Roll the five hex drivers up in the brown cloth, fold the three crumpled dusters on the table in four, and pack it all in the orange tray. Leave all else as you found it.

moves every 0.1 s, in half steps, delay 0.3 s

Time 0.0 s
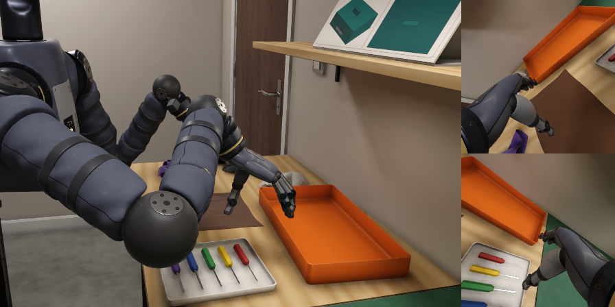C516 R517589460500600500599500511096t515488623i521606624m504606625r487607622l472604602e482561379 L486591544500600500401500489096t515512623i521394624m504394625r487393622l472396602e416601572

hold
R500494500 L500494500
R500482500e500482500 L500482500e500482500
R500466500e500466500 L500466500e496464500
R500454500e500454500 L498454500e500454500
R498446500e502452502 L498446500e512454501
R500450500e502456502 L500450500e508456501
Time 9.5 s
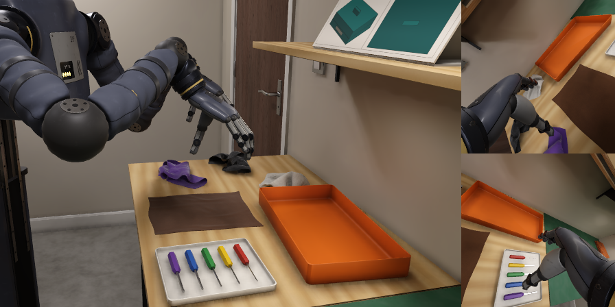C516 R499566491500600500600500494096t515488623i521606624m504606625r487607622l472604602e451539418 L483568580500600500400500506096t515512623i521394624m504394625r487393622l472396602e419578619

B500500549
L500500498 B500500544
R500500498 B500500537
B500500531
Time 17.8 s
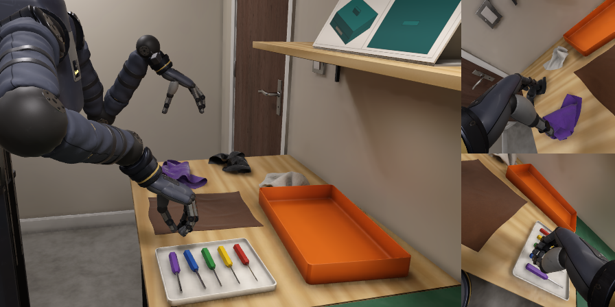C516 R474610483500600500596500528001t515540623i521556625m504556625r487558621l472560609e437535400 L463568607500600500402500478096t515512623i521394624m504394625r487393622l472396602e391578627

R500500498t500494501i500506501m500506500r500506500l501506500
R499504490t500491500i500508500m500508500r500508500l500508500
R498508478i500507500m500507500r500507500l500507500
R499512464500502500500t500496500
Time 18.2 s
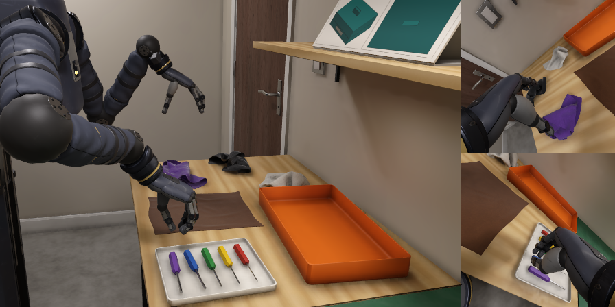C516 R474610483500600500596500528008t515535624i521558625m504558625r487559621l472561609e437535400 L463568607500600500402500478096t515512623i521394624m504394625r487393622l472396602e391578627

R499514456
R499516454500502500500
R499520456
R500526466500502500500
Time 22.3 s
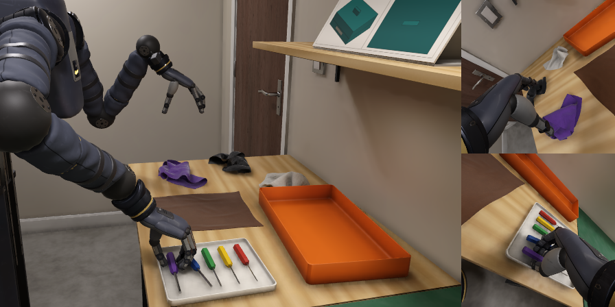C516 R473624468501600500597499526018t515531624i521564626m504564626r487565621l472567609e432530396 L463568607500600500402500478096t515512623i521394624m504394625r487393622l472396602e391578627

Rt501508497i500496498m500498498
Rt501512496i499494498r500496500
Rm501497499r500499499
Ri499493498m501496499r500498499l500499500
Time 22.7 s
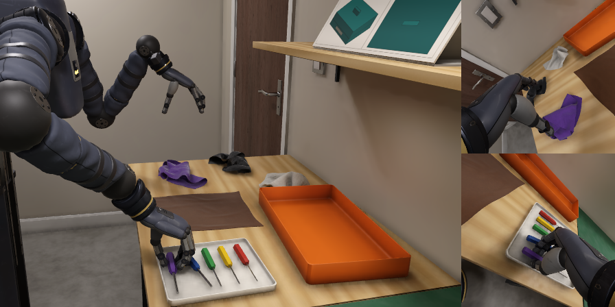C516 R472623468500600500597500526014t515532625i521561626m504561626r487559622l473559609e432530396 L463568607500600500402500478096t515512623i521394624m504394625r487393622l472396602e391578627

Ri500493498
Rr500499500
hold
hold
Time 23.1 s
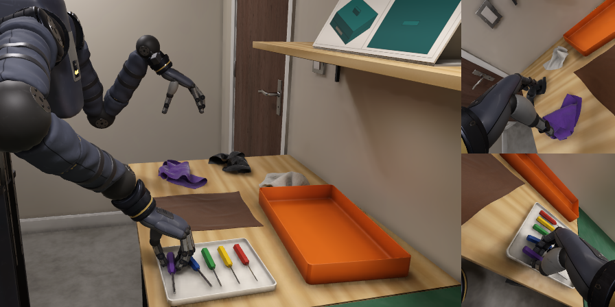C516 R472624468500600500597500526013t515532624i521561626m504560625r487558621l473557609e432530396 L463568607500600500402500478096t515512623i521394624m504394625r487393622l472396602e391578627

R500498500
R500492500
R500484500
R500478500
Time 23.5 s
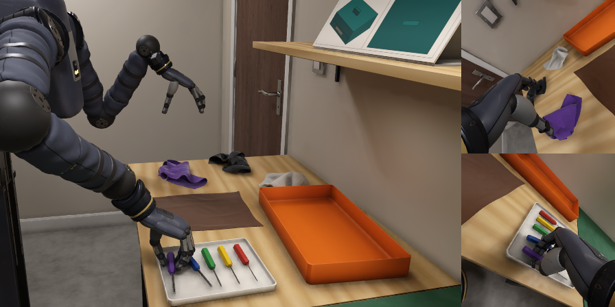C516 R472624468500600500597500526013t516532624i521561626m504560626r487558622l473557609e432530396 L463568607500600500402500478096t515512623i521394624m504394625r487393622l472396602e391578627

R500476500
R500476500
R500480500
R500486500
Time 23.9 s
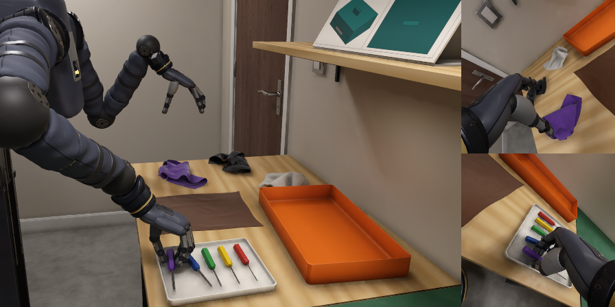C516 R472620468500600500597500526013t516532624i521561626m504560626r487558622l473557609e431528395 L463568607500600500402500478096t515512623i521394624m504394625r487393622l472396602e391578627

hold
R500498500
Rt499512497m500497499r501498499
hold
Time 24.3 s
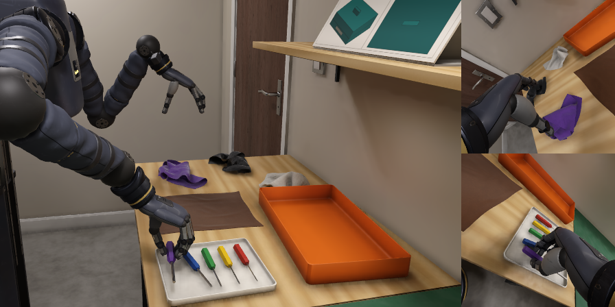C516 R472616468500600500597500526013t516532624i521561626m504560626r487558622l473557609e431526395 L463568607500600500402500478096t515512623i521394624m504394625r487393622l472396602e391578627

hold
R500496504
R501494508
R501490516
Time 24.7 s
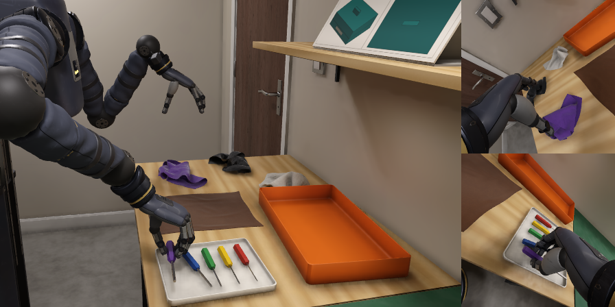C516 R472616468500600500597500526013t515532625i521561626m504560626r488558621l473557609e431526395 L463568607500600500402500478096t515512623i521394624m504394625r487393622l472396602e391578627

R500486526
R502480534
R501478542
R500480554
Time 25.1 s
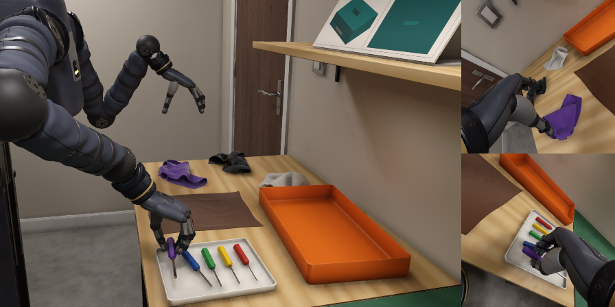C516 R472614471500600500597500526013t515532625i521561626m504560626r488558621l473557609e432527395 L463568607500600500402500478096t515512623i521394624m504394625r487393622l472396602e391578627

R502486560e534548528
R502492564
R503496566
R501500566500498500500
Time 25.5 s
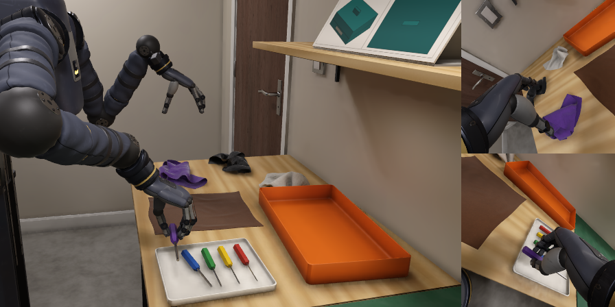C516 R472610482500600500597500526013t515533625i521561625m504560626r488558621l473557609e437535400 L463568607500600500402500478096t515512623i521394624m504394625r487393622l472396602e391578627

R501500566
R501500566
R501500568500498500500
R501500566e534546560
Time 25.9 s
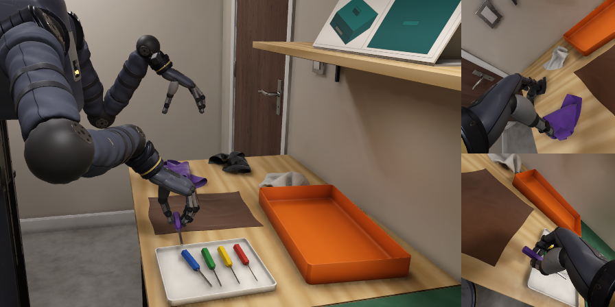C516 R473610496500600500596500527013t515533625i521561625m504560626r488558621l473557609e444548409 L463568607500600500402500478096t515512623i521394624m504394625r487393622l472396602e391578627

R501500566
R503500566
R501498566500498500500
R501498566
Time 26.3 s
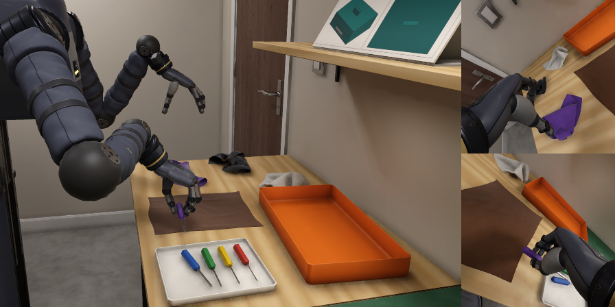C516 R473610511500600500596500527013t515533625i521561625m504560626r488558621l473557609e450559422 L463568607500600500402500478096t515512623i521394624m504394625r487393622l472396602e391578627

R501500568e523528568
R501500566
R501500566500498500500t501513496m500496498r500499500l500499500
R501500566
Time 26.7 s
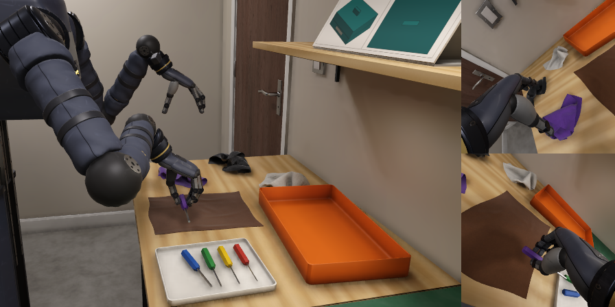C516 R473610525500600500596500528012t515533624i521560625m504560626r488557621l473557609e455566437 L463568607500600500402500478096t515512623i521394624m504394625r487393622l472396602e391578627

R501500566
R502502562e512510563
R502508556500498498500e510506555
R501520538
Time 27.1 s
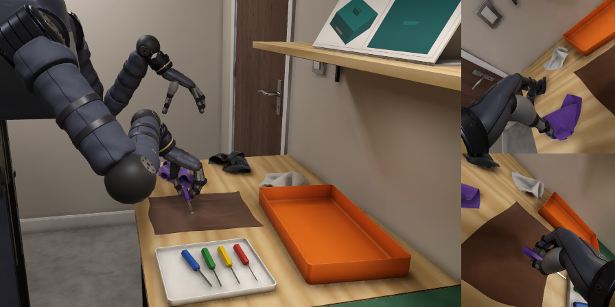C516 R473610539500600500596500529012t515533624i521561625m504560625r488557621l473556609e457571452 L463568607500600500402500478096t515512623i521394624m504394625r487393622l472396602e391578627

R500530522
R499534508
R498532502
R498524498
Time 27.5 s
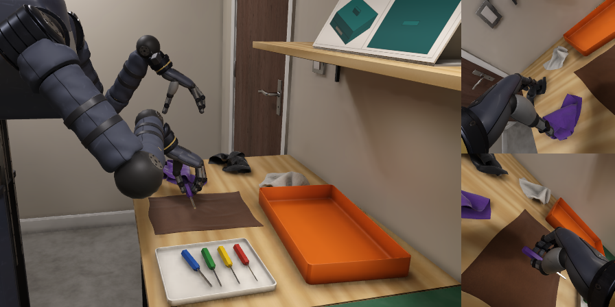C516 R474614548500600500595500530012t515533624i521561625m504560625r488557621l473556609e458573460 L463568607500600500402500478096t515512623i521394624m504394625r487393622l472396602e391578627

R500514498
hold
hold
hold
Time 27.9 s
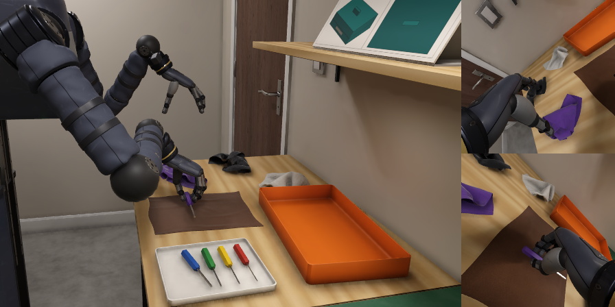C516 R473619548500600500595500530012t515533624i521561625m504560625r488557621l473556609e456574460 L463568607500600500402500478096t515512623i521394624m504394625r487393622l472396602e391578627

R500504500
R500508502
R500512502500498502500
R500512500
R500512500500498500500
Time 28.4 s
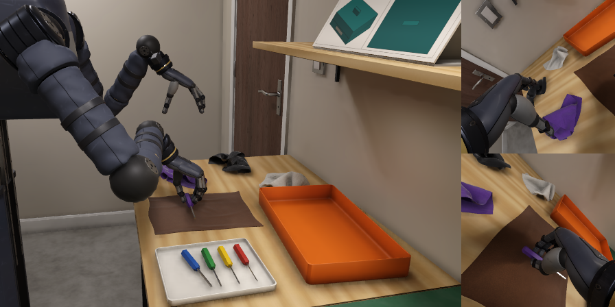C516 R474620549500600500595500530012t515533624i521561625m504560625r488557621l473556609e456574460 L463568607500600500402500478096t515512623i521394624m504394625r487393622l472396602e391578627

R500510500
R500506500
hold
hold
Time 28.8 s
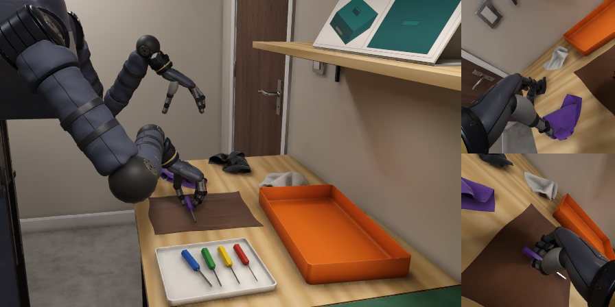C516 R474623549500600500595500531012t515533624i521561625m504560625r488557621l473556609e455575460 L463568607500600500402500478096t515512623i521394624m504394625r487393622l472396602e391578627

hold
Rt501506498i500497499m500498499
Rt501500500i500499500m500499500r500499500
Rt500499500i500502500m500502500r500502500l500502500
Rt499498500i500503500m500503500r500504500l500503500
Rt499497500i500504500m500504500r500505500l500505500
